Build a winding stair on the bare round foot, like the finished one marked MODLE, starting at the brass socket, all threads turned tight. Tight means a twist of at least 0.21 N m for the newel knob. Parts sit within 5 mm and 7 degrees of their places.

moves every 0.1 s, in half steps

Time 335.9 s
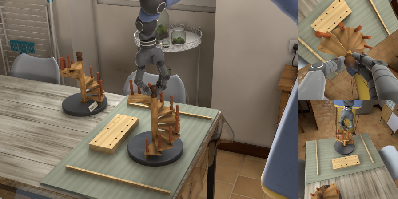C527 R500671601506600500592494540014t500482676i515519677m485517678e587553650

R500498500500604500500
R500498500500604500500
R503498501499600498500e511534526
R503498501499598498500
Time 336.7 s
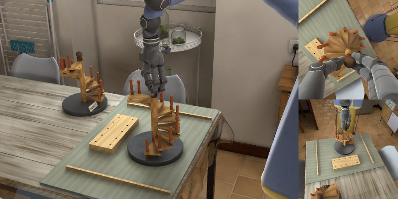C527 R500671602500600493541494409014t500482676i515518677m485517678e593566660

R505498497499596498500e512526518
R505498497500596500500
R505498497500594500500
R504498495500592500500e509494503
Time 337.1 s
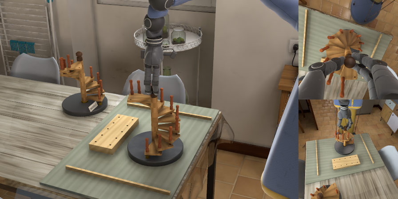C527 R501671602496600494473494404014t500482676i515518677m485517678e595571663

R504498495500588500500e508476494
R504498492500588500500
R505498494498592501500e499512503
R504498495498592501500e500502500
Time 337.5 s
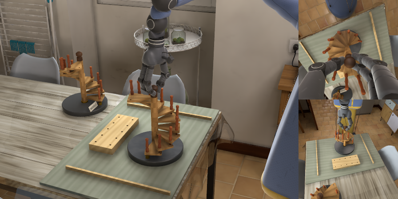C527 R502671602493600498420493441014t500482676i515518677m485517678e595568663

R503498493500590500500e497478488
R502498492500590500500e491480487
R502496492500586500500e491476484
R501498494500576500500e496450473
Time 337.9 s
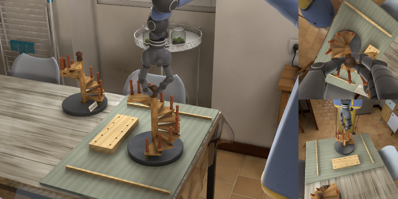C527 R502671601494600502400494501014t500482676i515518677m485517678e594563659

R501498494500558500500e498446470
R501496494500538500500
R501498494498520501500
R501498497
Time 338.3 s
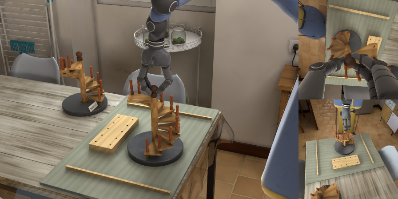C527 R502671601495600504405494531014t500482676i515519677m485517678e593556655

hold
hold
R499498496502498499500t500507498i500495499m500494498
R501496497502494499500t500502499i500498499m500498499
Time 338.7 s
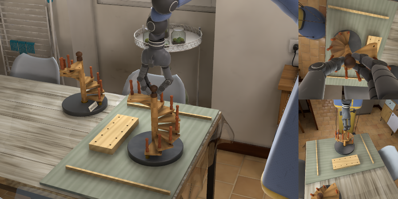C527 R502671601495600503405494532014t500482676i515519677m485517678e593556655

R501496497500490500500t500499500i500501500m500501500e503496501
R501498497500484500500t500498500i500502500m500502500
R501498497501468502500t500497500i500503500m500503500
R501498497501450502500t500497500i500503500m500504500
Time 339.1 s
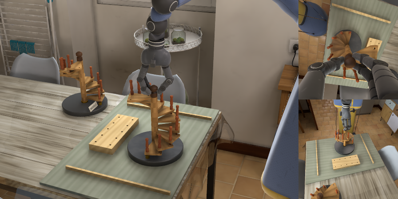C527 R502671601495600503403494523018t500480676i515521678m485519678e594555655

R500496500500428500500t500497500e515494504
R499496503500412500500i500501500
R499496503500406500500m500502500e514492503
R498498501500402500500t500499500
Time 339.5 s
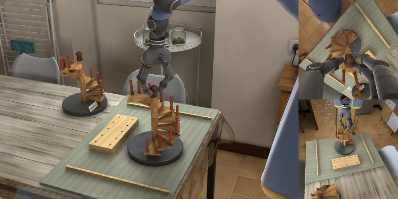C527 R502671602493600499408494460024t500477676i515523678m485523678e597553655

R497498499500404500500t500498500e507488495
R497498499500404500500i500501500
R497496499500402500500e500484490
R496498498500402500500
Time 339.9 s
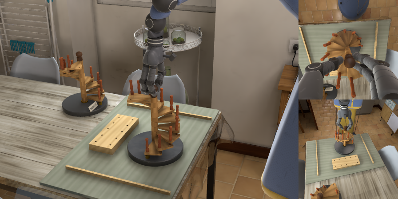C527 R501671602496600495456493410026t500475676i515524678m485524678e597549654

R496498498500404500500e491480484
R495498496501402502500
R495496496501404502500e487476475
R497498495500404500500
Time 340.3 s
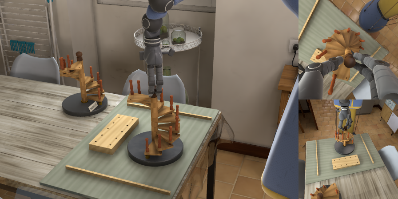C527 R500671602499600493525493403027t500475676i515524678m485524678e595544649

R498496494500400500500e482470466
R498496494500400500500
R498496494501398502500
R498498494501400502500e481468458
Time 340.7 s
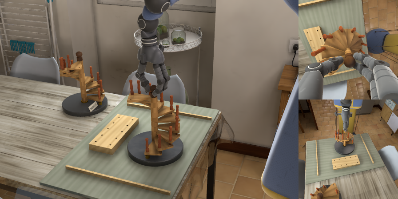C527 R500671601504600494583493444027t500475676i515524678m485524678e591538642

R500498493501398502500
R500496493500396500500
R502498492502396499500e482464452
R500496493501392502500
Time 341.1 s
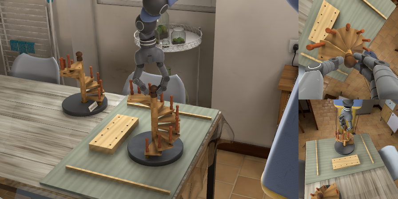C527 R500671601506600497600494507027t500475676i515524678m485524678e587530631

R503496493501394502500e490464451
R504496495500394500500
R504496495500396500500
R505498494500396500500e498470458
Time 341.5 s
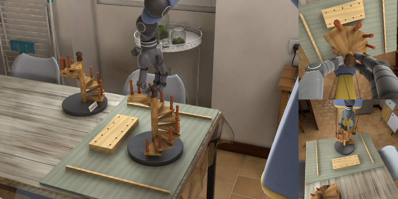C527 R500671600506600503559494581027t500475676i515524678m485524678e586522621

R505498497501394502500e501468456
R505496497501394502500
R506496498500394500500
R504498499500402500500e506488491
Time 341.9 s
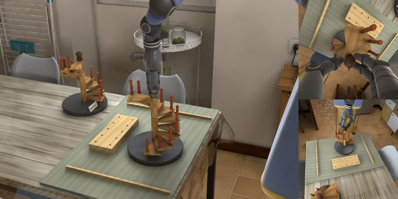C527 R501671600501600506486494599027t500475676i515524678m485524678e587515613

R503498498500416500500e510514532
R503498498500436500500e512532557
R503500501500460500500e508530550
R502498499500480500500e501516526
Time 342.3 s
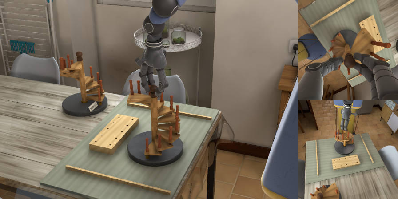C527 R502671601498600505442494581027t500475676i515524678m485524678e590518620

hold
R501496494502498499500
R501496497
hold
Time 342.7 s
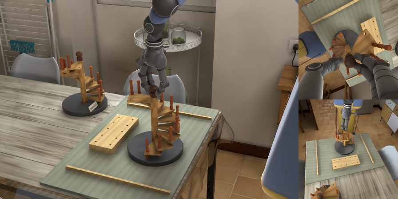C527 R502671600498600506439494579027t500475676i515524678m485524678e590518621

Rt500506500i500493500m500495500
Rt500509500i500490500
Rt500504500i500496500
Rt500499500i500501500m500495500
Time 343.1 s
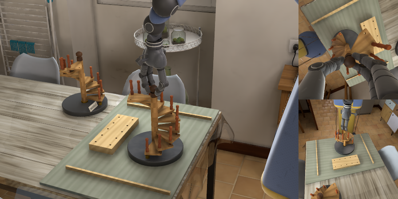C527 R502671600498600506439494579017t500480676i515520679m485520678e590518621

Rm500495500
Rt500503499i500497499m500499499
Rt500507498i500493498m500497498
Rt500510497i500491497m500495497
R499498496501506502500t500508498i500492498e500516517
R499498496501522502500t500507498e498532536
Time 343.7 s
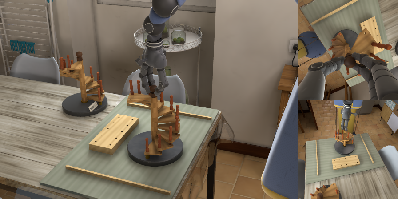C527 R502671600498600506439494579015t500481676i515519678m485518677e590519622

R499498496500542500500e492538542
R497498495500564500500t500507497i500492497m500494498e487546545
R497498495500584500500e485558552
R497498495500598500500t500508497i500492497
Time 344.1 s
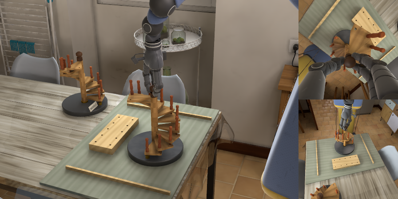C527 R501671600500600506471494595014t500481676i515519678m485518677e589528631

R495498496500606500500t500510497i500490497m500492498
R495498496500606500500t500510496i500491497m500493498
R496498498500606500500
R496498498499606498500e491538526
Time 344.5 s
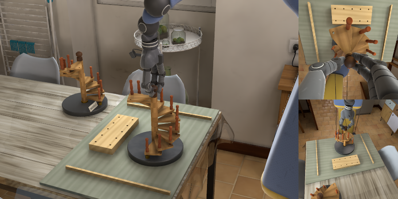C527 R500671600504600504554495584014t500482676i515519678m485517678e587537638

R497498499499606498500
R497498499502606499500
R498498501502604499500e501540533
R500498500500598500500
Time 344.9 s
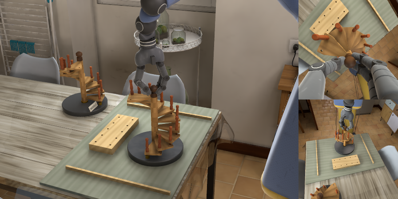C527 R500671601507600499597494523014t500482676i515519678m485517678e587544644

R500498500500594500500e509532530
R501498502500594500500e512520521
R501498502500598500500
R503498501500600500500e516532530
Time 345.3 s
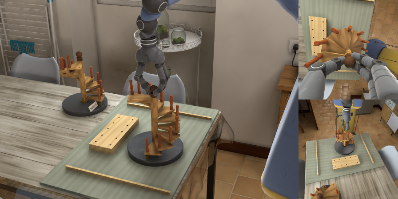C527 R500671601504600495589494456014t500482676i515519678m485517678e590549650

R503498501500600500500
R504498499500600500500e516534530
R504498499500598500500
R504498499500596500500e514532527
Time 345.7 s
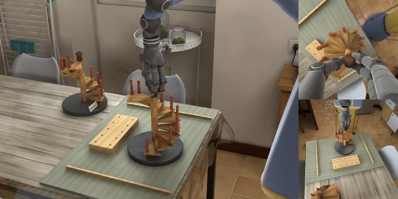C527 R500671602501600493546494411014t500482676i515519678m485517678e594556656

R505498497500598500500
R505498497500598500500e512526521
R505498497498598501500
R504498495500596500500e506522515
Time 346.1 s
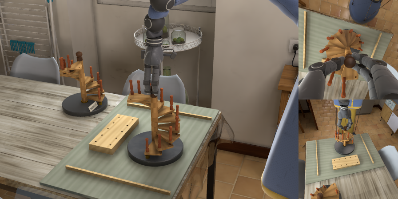C527 R501671602496600495469493405014t500482676i515519678m485517678e596561660

R504498495499596498500
R503498493500594500500e497516507
R505498494500594500500
R504498492500594500500e494512502
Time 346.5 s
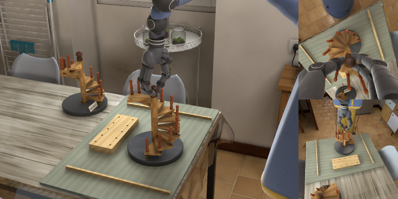C527 R502671602493600498415493447014t500482676i515519678m485517678e596564661

R503498493500594500500e490512500
R502498492500592500500e488500494
R502498492500582500500e491470480
R500498493500568500500e495442467
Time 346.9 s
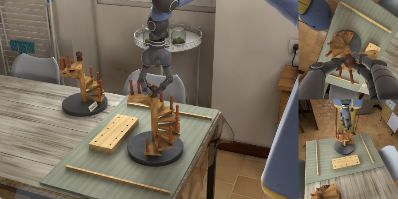C527 R502671601494600502400493503014t500482676i515519678m485517678e594562659

R500498493500548500500e497448471
R499498496500526500500e499472484
R501498497500510500500
R501498497500502500500
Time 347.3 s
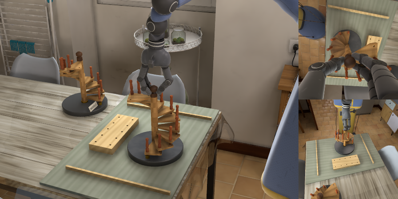C527 R502671601495600504406494532014t500482676i515519678m485517678e593554654

Rt500508497m500495498
Rt500506498i500493498m500497499
Rt500504498i500495498m500498499
R501498497500498500500t500501500i500498500m500499500
R501498497500494500500t500499500i500501500m500501500
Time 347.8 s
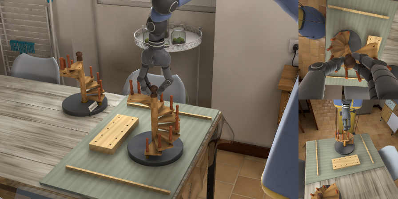C527 R502671601495600503405494532015t500481676i515519678m485517678e593554655

R501498497500490500500t500498500i500502500m500502500
R501498497500482500500t500497500i500503500m500504500
R501498497500466500500t500497500i500503500m500504500
R502496499503448501500i500503500e510492500
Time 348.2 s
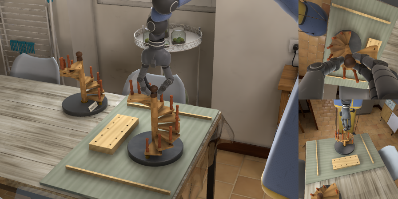C527 R502671601494600502403494522020t500478676i515522678m485520678e594554655

R500496500503426501500t500498500m500502500
R500496500500410500500t500498500m500502500e513490501
R498498501500404500500
R499498503500402500500e512488499
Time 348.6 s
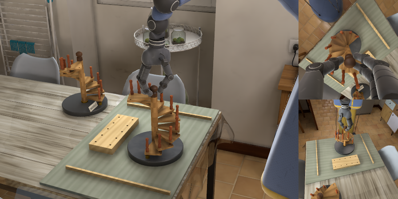C527 R502671602493600499409494459026t500476676i515524678m485523678e597551654

R497498499500404500500t500499500
R496496501500404500500e502486492
R497496499500404500500
R496496498500404500500e495482486
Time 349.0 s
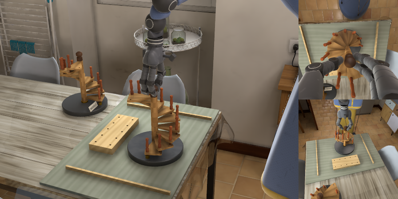C527 R501671602495600495458493410027t500475676i515524678m485524678e597548652

R498498497500402500500
R495498496500402500500e490476478
R495498496501404502500
R497496495501404502500e483472468
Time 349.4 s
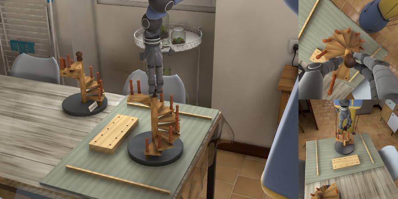C527 R500671602499600493526493404027t500475676i515524678m485524678e595542647

R498498494500400500500
R497496495500400500500e478470461
R498498494500398500500
R497496492501398502500
